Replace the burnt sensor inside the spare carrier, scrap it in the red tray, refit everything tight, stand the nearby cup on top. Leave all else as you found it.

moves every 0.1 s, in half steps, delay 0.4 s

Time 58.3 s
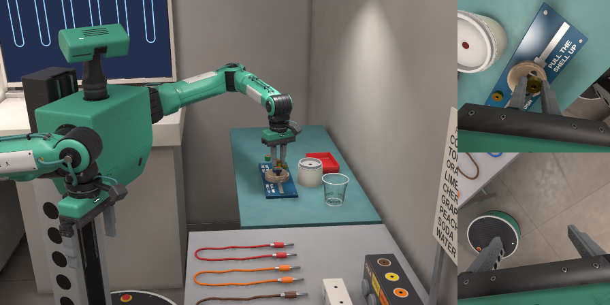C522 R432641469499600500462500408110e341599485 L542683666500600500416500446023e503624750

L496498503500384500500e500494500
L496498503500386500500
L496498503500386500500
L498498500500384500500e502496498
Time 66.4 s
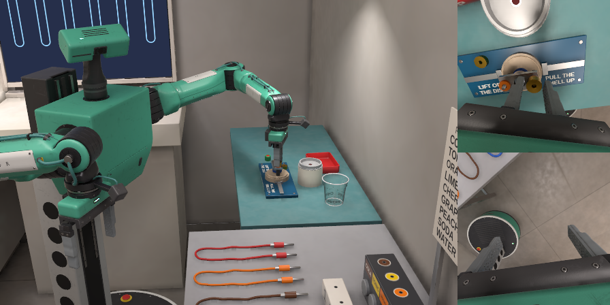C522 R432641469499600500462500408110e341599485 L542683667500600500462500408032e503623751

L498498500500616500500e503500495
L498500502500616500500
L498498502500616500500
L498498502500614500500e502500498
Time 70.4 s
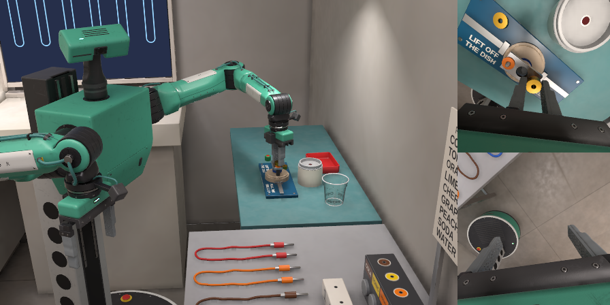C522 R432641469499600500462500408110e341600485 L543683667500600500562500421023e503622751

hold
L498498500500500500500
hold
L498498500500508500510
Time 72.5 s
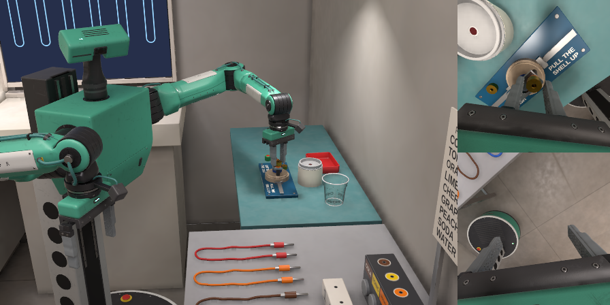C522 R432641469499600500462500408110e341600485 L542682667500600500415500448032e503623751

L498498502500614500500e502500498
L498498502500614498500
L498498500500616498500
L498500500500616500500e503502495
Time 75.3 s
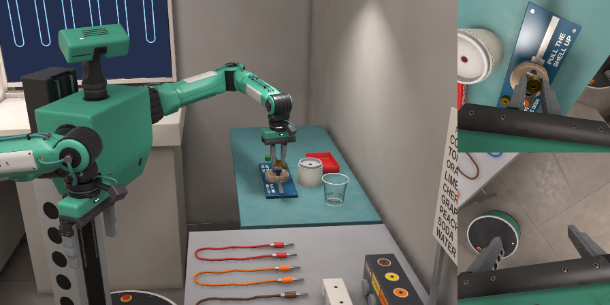C522 R432641469499600500462500408110e341599485 L542683666499600501406500465023e503623750

L498496502500384500500
L498496502500384500500e500494500
L498496502500384500500
L498496502500384500500e500494500
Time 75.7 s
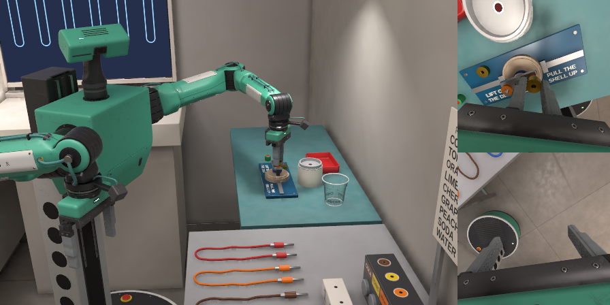C522 R432641469499600500462500408110e341599485 L542683666499600500462500407023e503623750

L498500500500386500500
L498500500500386498500
L498498502500392498500e498494502
L498494502498432500500
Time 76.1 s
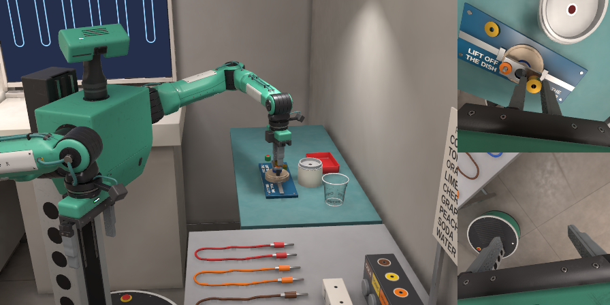C522 R432641469499600500462500408110e341599485 L542682667499600500544500410023e503622750

L498492500498474500500
L498494500
L498496502
L498498502500500500500
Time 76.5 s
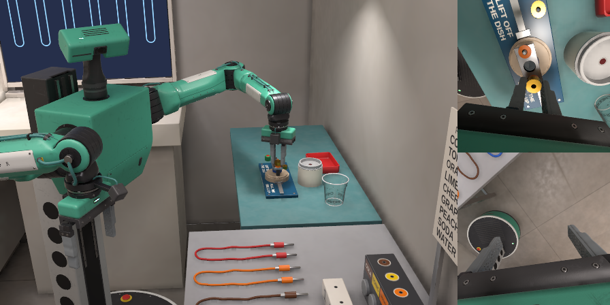C522 R432641469499600500462500408110e341599485 L542682667500600500596500471023e503622751

hold
L498496500
L498488500500508500500
L498478500500520500500
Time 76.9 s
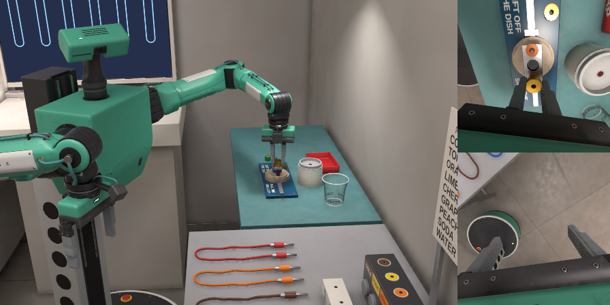C522 R432641469499600500462500408110e341599485 L542681667500600500598500482023e503621751

L495474495500548500500
L490474487500576500500
L482480477500596500500e510490486
L477486469500606500500e513490482
L476502463500610500500e518496475
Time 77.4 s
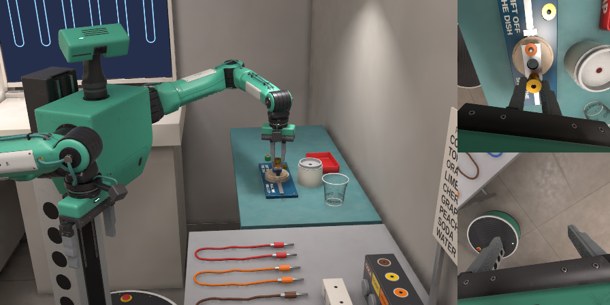C522 R432641469499600500462500408110e341599485 L542679666500600500597500476023e503621751

L475520461500610500500e522508472
L476548465500610500500e522516472
L479572469500606500500e522524472
L485584482500590500500e517530479
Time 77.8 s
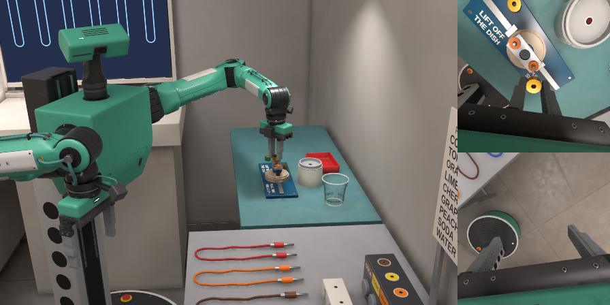C522 R432641469499600500462500408110e341599485 L539675662500600500563500422023e504619748

L490580491500570500500
L496560499498542498500
L498536500498518498509
L498514502
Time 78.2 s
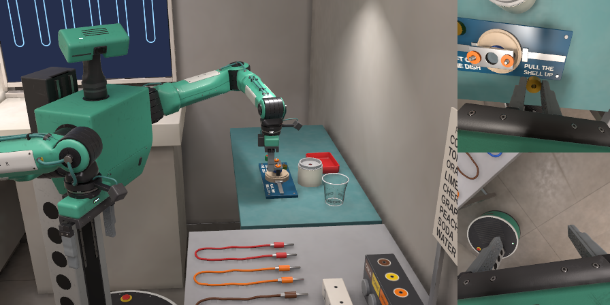C522 R432641468499600500462500408110e341599485 L535685654499600500489500401023e509622743

L498502500500502500511
hold
hold
hold
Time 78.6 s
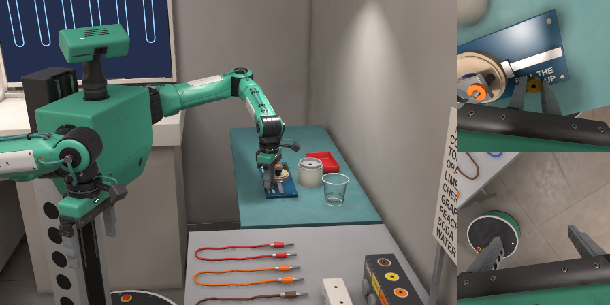C522 R432641469499600500462500408110e341600485 L534698653500600500456500410024e510627741

L501476504500502500500
L501450504500510500503
L502422512500528500500
L506406523500546500503e486466514
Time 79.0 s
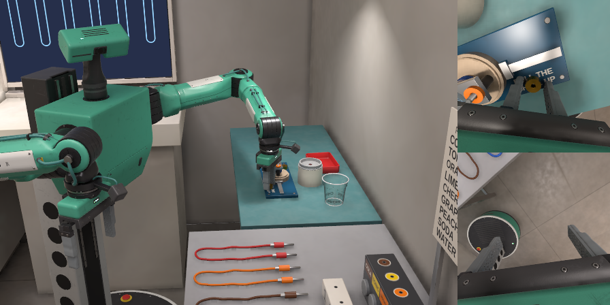C522 R432641468499600500462500408110e341600485 L534698652500600500455500411035e510627741

L515410544500564500500e475470532
L525430565500578500504e468486542
L531468580502588500500e465502546
L531500580502592500500
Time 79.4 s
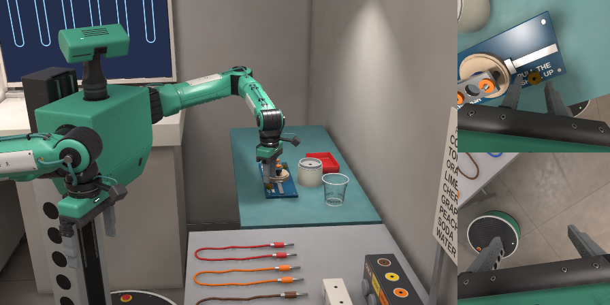C522 R432641468499600500462500408110e341600485 L534690653499600500447500415038e509625742

L522520557502578500500
L511522529500558500500
L504514510500532500500
L500504502500510500503
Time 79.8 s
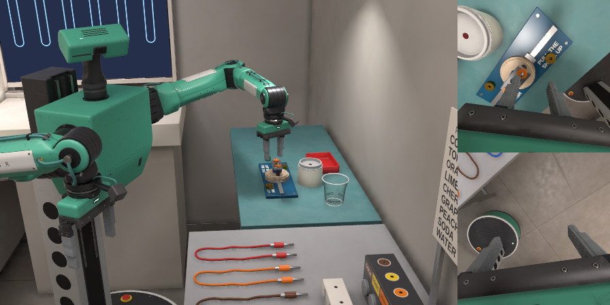C522 R432641469499600500462500408110e341600485 L539675665500600500411500454045e503621751

hold
hold
hold
hold
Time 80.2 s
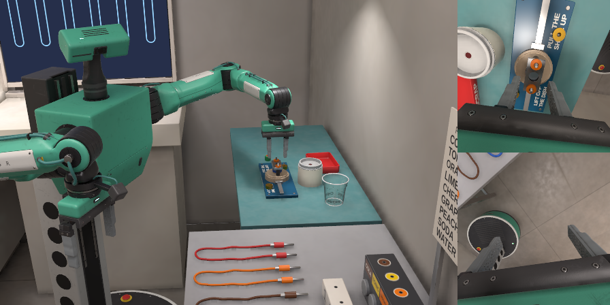C522 R432641469499600500462500408110e341599485 L542679673499600500400499496045e499624755

L498516502500500498494
L498534502500498498500
L498540502
L498534502
L498520502
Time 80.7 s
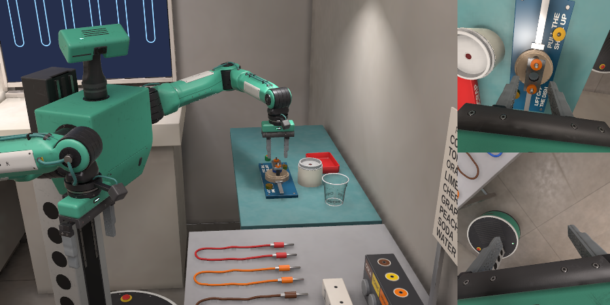C522 R432641469499600500462500408110e341599485 L542679673499600500400499496048e499624755

hold
hold
L498498500500500500460
L498498500500500500460
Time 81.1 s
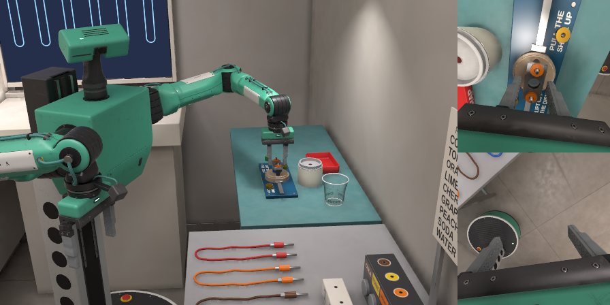C522 R432641469499600500462500408110e341600485 L542686673500600500400500495042e499626755

L498498500500500500464
hold
hold
hold
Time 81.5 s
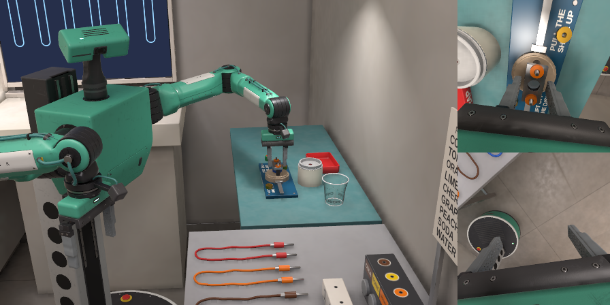C522 R432641469499600500462500408110e341600485 L542688673500600500400500495035e499627755

L498486502
L498474502e501484496
L498464502e501482496
L496462501
L481458505
L461458510
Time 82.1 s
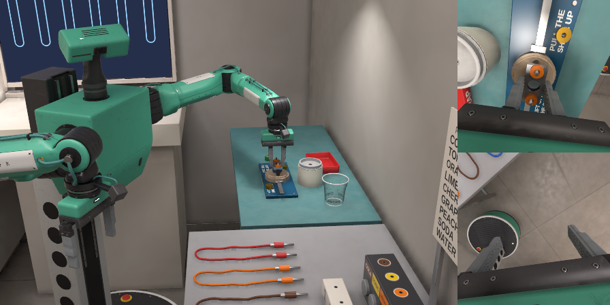C522 R432641469499600500462500408110e341600485 L542687673500600500400500495031e499627755

L443468513
L432486515
L434510515
L441528514
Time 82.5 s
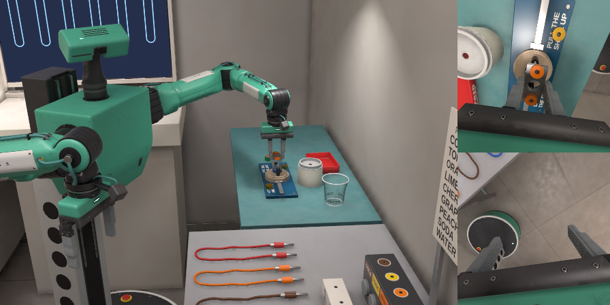C522 R432641469499600500462500408110e341599485 L541679673500600500400500495031e498624756

L453538512
L465540508
L477540506
L483540505
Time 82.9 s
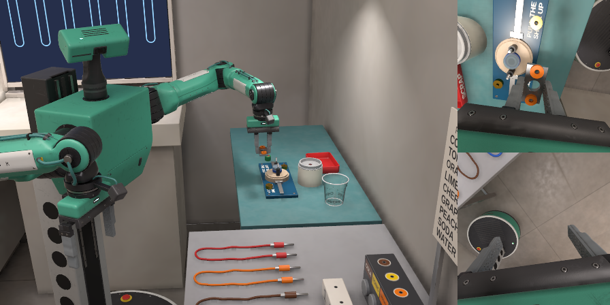C522 R432641469499600500462500408110e341600485 L528676676501600500400501495031e493625762

L487540504
L488540504
L490540504e500504500
L494540501e504502497
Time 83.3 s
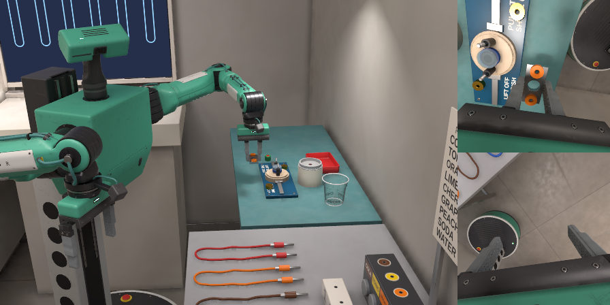C522 R432641469499600500462500408110e341599485 L520684677500600500400500495031e489628765

L496538501
L498536502
L498528502
L498522500
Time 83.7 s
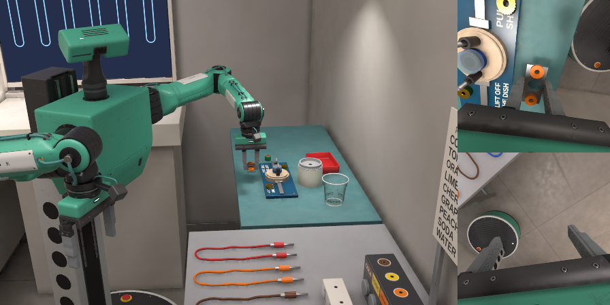C522 R432641469499600500462500408110e341599485 L518693678500600500400500495031e489630765

hold
L498502500500500500511
hold
hold
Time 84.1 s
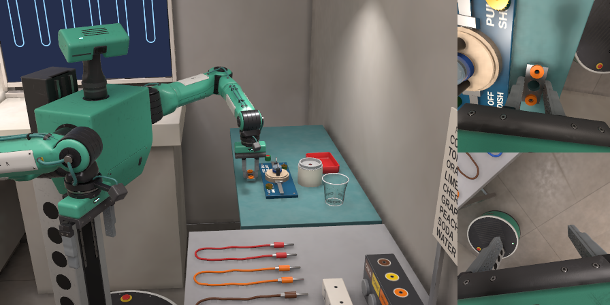C522 R432641469499600500462500408110e341599485 L518701678500600500400500495031e489631765

hold
hold
hold
L498476502
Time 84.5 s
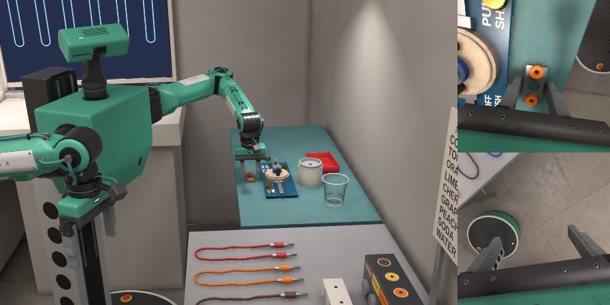C522 R432641469499600500462500408110e341599485 L518702678500600501400500495042e490631765

L500450502
L508420499
L520402497500500500503
L541400491e519470481
L563414488500500500503e530468471
L585448484e539476463
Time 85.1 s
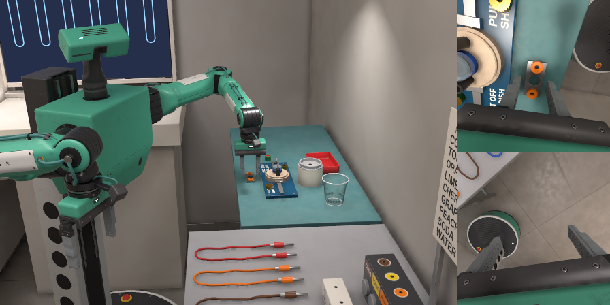C522 R432641469499600500462500408110e341599485 L518696678500600500400500495042e489630765

L592482481e544484456
L573514486
L545528493
L518522499
